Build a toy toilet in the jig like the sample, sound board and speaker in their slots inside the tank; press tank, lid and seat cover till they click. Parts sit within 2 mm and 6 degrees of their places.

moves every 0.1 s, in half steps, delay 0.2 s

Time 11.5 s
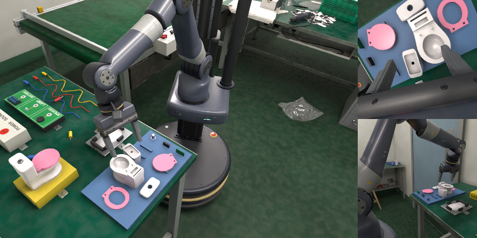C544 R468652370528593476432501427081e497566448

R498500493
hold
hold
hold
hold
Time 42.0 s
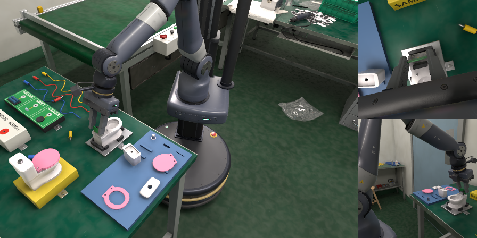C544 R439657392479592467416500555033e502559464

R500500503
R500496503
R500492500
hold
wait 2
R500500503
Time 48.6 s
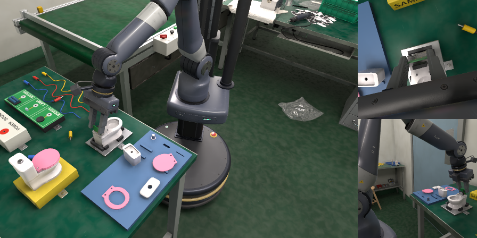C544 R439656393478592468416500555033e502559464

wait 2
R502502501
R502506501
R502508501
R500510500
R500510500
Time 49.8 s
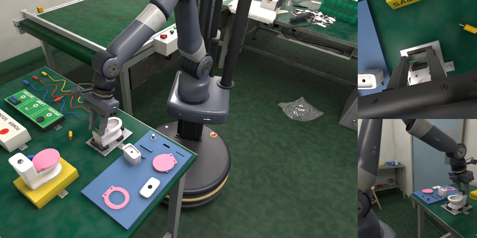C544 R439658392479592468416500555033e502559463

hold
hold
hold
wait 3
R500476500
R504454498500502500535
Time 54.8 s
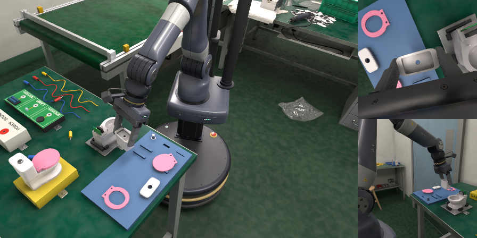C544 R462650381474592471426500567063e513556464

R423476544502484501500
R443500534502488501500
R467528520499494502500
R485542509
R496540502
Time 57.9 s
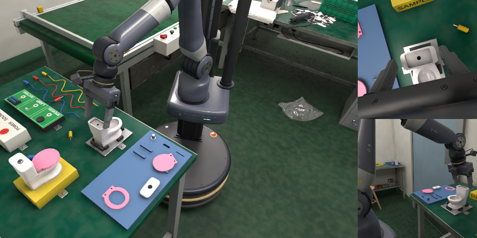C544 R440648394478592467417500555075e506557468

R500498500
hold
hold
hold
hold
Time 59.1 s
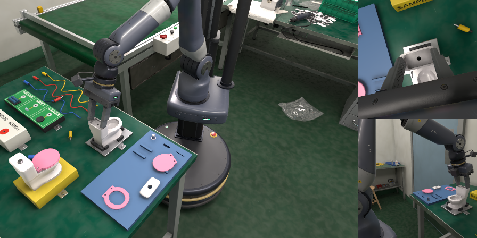C544 R440649394478592467417500555047e506557468

R502514501
R500516503
R500518503
R500520503
R500520503
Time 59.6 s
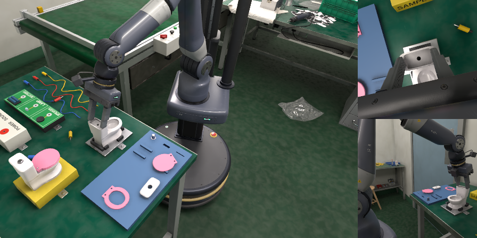C544 R441650394477591467417499555047e506557468

R502522504
R502524504
R502526504
R502528504
R502530504
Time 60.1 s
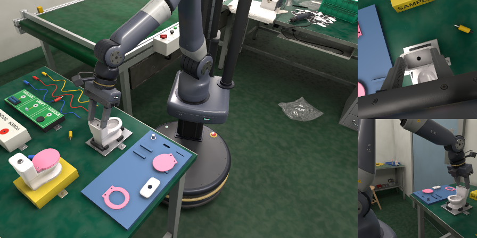C544 R440650394477591466417500555047e506557468

R502532504
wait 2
R500518503
R500504503
R500496500
R503488502503500500482
R516484505
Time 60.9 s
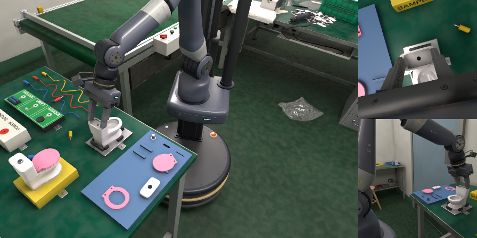C544 R440650394478592466417500555047e506557468

R535488507
R561506512
R580524517
R589532519
R590534517501500498500
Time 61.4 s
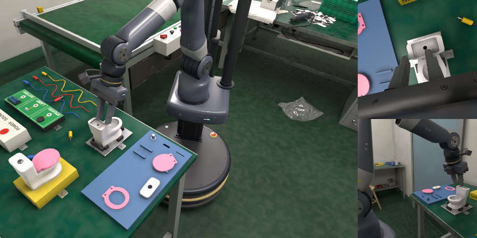C544 R448648396478592468417499555029e511555471

R590534517
R588532518
R586532519
R583534517
R555536510
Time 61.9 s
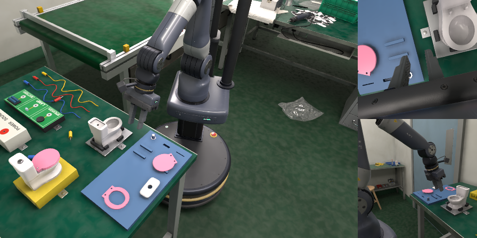C544 R473657400478592468417499555029e520553478

R528538507
R510524503
hold
R500500500
hold
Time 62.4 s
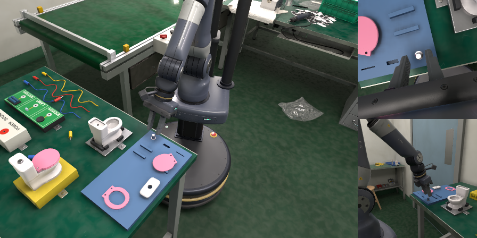C544 R486666403478592468417499555029e522553478

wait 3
R497500500
hold
hold
R500500500
hold
R500506500
R498516499
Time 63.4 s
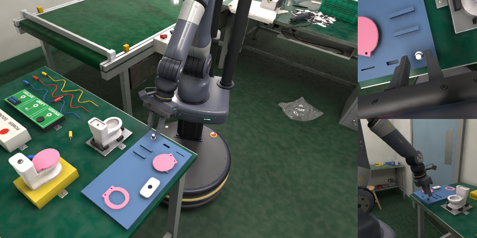C544 R486666403478592468417500555029e522553478

R497524498
R495526496
R497520498
hold
hold
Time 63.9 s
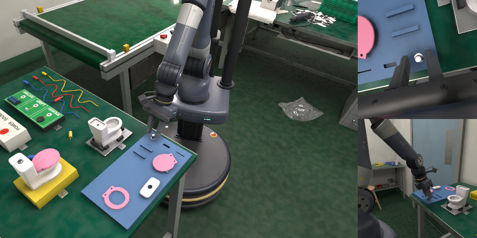C544 R485671402478592468416500555029e520554473

R500500500500500500480
R500500500
hold
hold
hold
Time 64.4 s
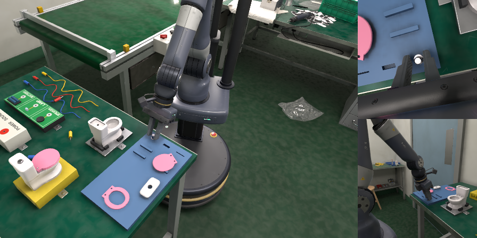C544 R485672402478592468417500555017e519554472

hold
R500498500
R500488500
R499478502
R500474503
R500476500
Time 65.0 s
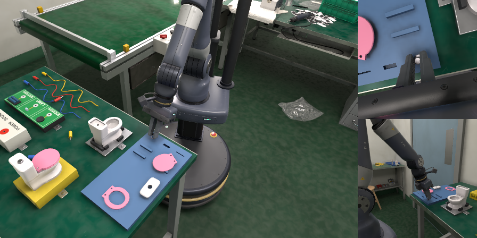C544 R485670402478592468416500555012e519554473

R500486500
hold
hold
hold
R480488497
R458474492
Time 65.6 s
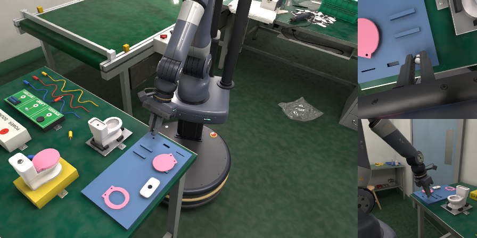C544 R485666402478592468417500555012e521553477

R436460488
R418450484
R408444484
R407442483
R410444483
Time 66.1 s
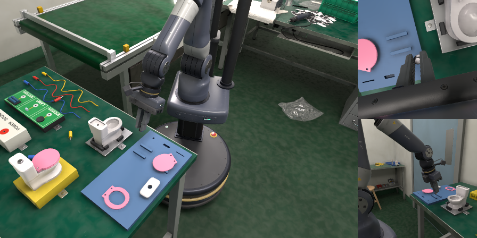C544 R472658400479592468416500555012e519553477

R408446484500500500500
R413454485
R423468485
R449500491
R475528496
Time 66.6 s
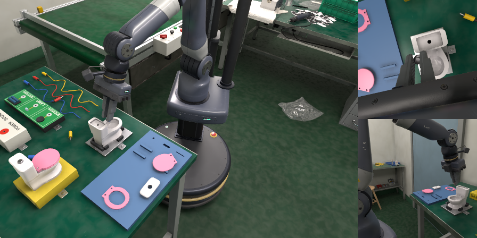C544 R447644395479592468416500555012e511555471

R493526499
hold
hold
hold
hold
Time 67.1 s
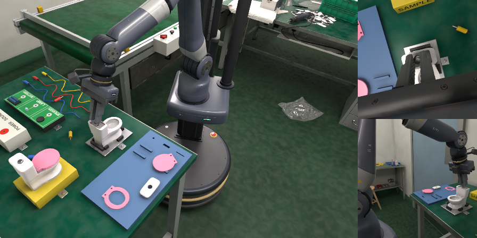C544 R440646394479592468416500555012e506557468

hold
hold
R503498500
hold
R502500501
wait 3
R500504503
R500508503
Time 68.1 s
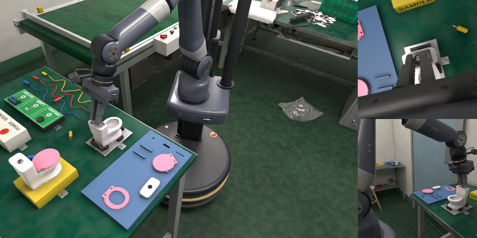C544 R440646394479592468416500555012e506557468

R499510502
R499510502
R502510501
R502508501
hold
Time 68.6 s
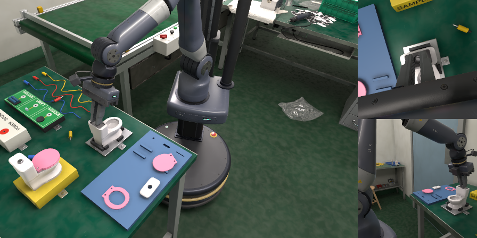C544 R440649394479592468417500555012e506557467

hold
hold
hold
R500502500500500500512
hold
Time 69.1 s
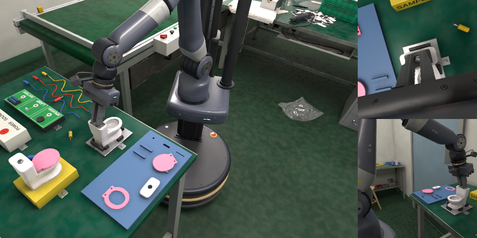C544 R440649394478592468416500555012e505557467

hold
hold
R500494500
R500474500
R503456500500498500540
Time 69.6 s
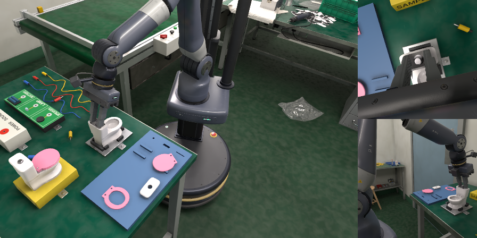C544 R440650394479592468417500555024e505557467

R522468482504478498540
R545494459508456499540
R560518446511442499540
R566530442510436497533
R566536438508434496500
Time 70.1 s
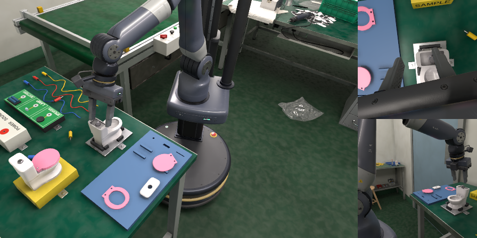C544 R447644388486594468406498535055e507557467

R568536439504434495500
R567534440501434496500
R565534439498432496500
R567536440497432495500
R567534440495434493500
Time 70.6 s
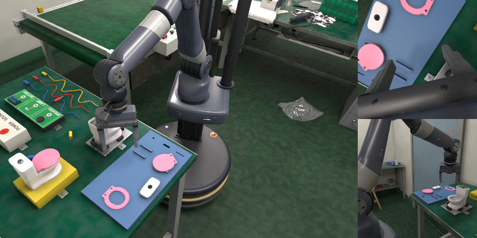C544 R465654371508596472404500473084e503562454

R567532440491434493500
R567534440488436493500
R554530451488448493500
R540526465489460494500
R521514483492478497500
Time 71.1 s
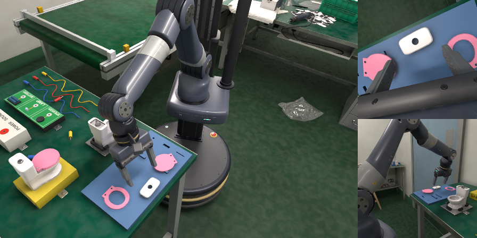C544 R484664354529593478438501422084e500572438

hold
hold
hold
hold
hold
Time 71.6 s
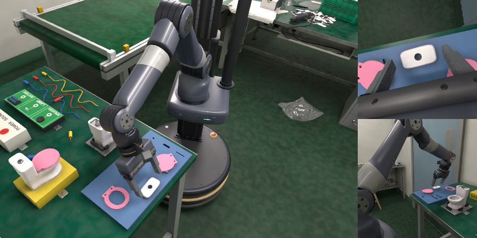C544 R488667351534591478449499414084e499576432

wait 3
R500512503
R500524503
R502528501
R502524501502500501500
R502516501
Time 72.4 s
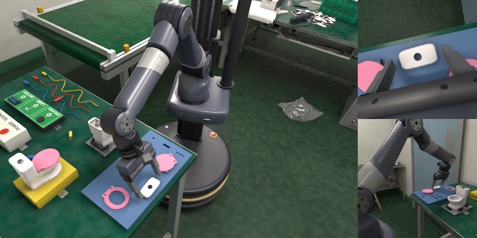C544 R488671351534591478449499414084e499576432

hold
hold
R500498503500500500475
hold
hold
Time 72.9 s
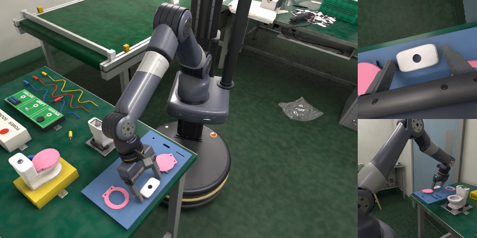C544 R488673351534592479449499414083e499578430

hold
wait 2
R500496500
R500484500
R500474503
R500480503
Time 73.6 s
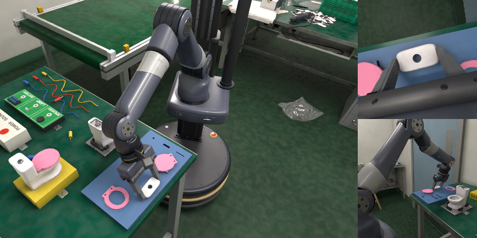C544 R488673351534592479449499414067e499578430

hold
hold
hold
R487490513502514501500
R472478529505528504500
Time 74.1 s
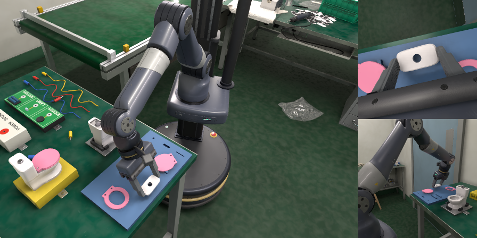C544 R488670351534592479449499414067e499576431

R453464547508544506500
R439458559511560509500
R433454567509568507500
R433452567508568506500
R431450565503570505500
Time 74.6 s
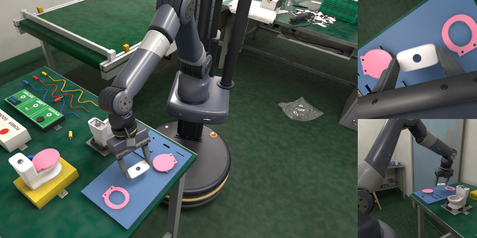C544 R476662362520594474420501440067e500569441

R430450567502570504500
R430452567499570504500
R430452567496570505500
R433452567492570504500
R432454564490568503500
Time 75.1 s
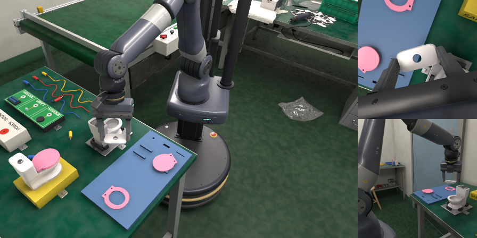C544 R457649380497595469400498503067e504560459

R443472554489558501500
R454492543489546501500
R473518525493526502500
R490534510
R498526503500502500500
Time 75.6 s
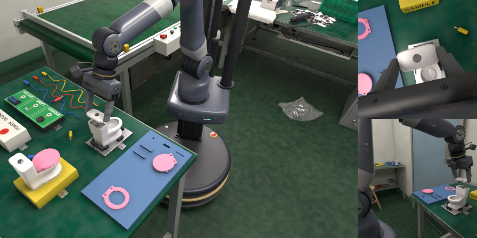C544 R441642394479592466416500553067e509556470

hold
hold
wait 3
R501500498
hold
hold
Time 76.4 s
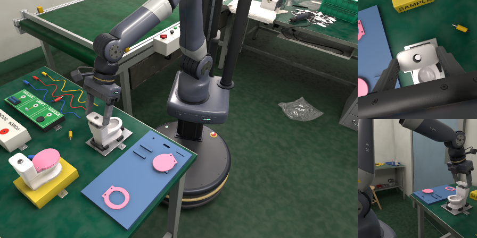C544 R441646395478591466417500555067e508556469

hold
R499502502
R499506502
R499508502
R500508500
R500510500
R500510500
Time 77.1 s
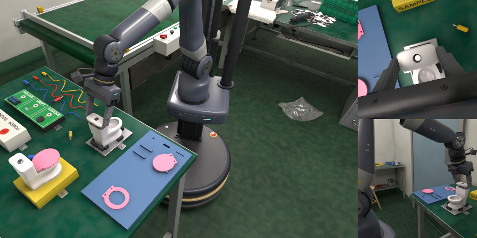C544 R441647395478591466416500555067e507556469

R502510501
R502508501
R500504500
hold
hold
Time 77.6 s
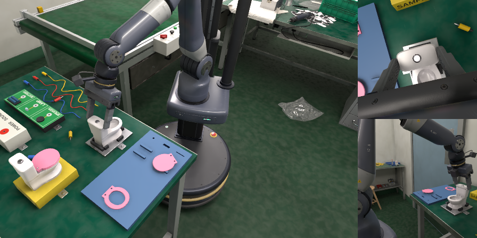C544 R441650395478591466416500555067e506557468

R500502500500500500512
hold
hold
hold
R500492503
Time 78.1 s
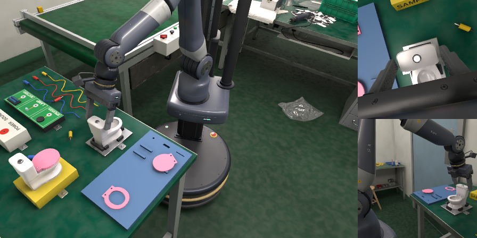C544 R441650395478591466416500555079e506557468

R500478503
R500472500
R502482501
hold
hold
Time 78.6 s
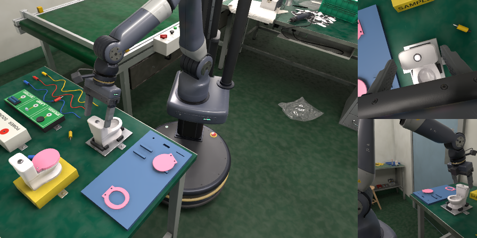C544 R441647395478591466416500555079e507556469

R500500500500500500465
hold
hold
hold
hold
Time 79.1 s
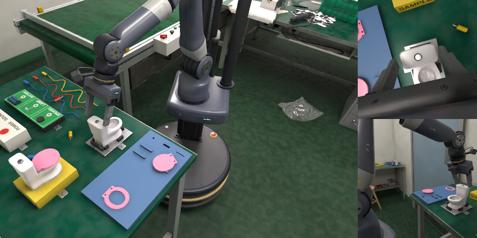C544 R441646395478591466416500555066e508556469

hold
hold
R499504502
R499510502
R502510501
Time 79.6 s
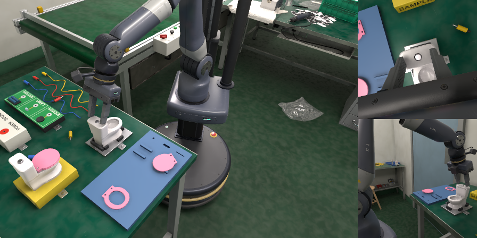C544 R441646395478591466416500555044e508556469

R502508501
R502510501
R502514501
R502516501
R502518501
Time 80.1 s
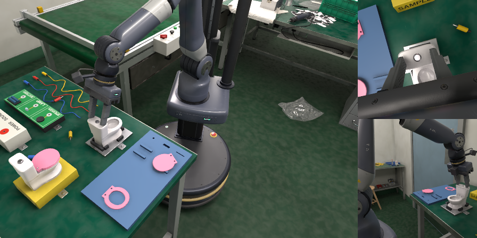C544 R441648395477591466416500555044e507556469

R502522501
R502526501
R503528502
R503532502
hold
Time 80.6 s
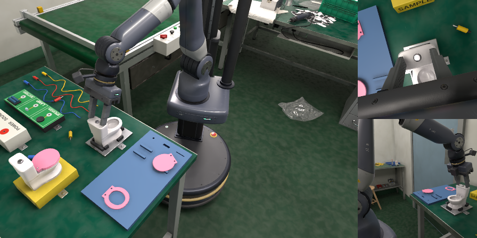C544 R441648395476591465416500555044e507556469

hold
R503518500
R501506498
R501496498
R501486498
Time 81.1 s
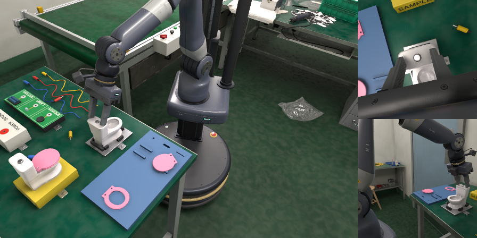C544 R441648395477591465417500555044e507556469

R502464494
R507452485500504500540
R518470461502526497540
R528496435505548494540
R532520421507558495532
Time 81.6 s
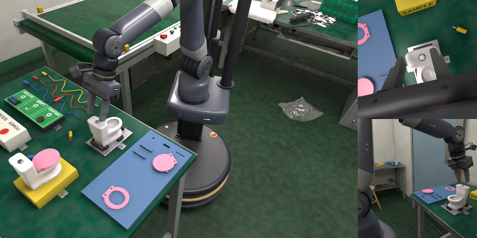C544 R442640392477592467419500558050e509556470

R535532416504560498500
R538536413503560500500
R536536414502560501500
R536538414499560504500
R536536414498560506500
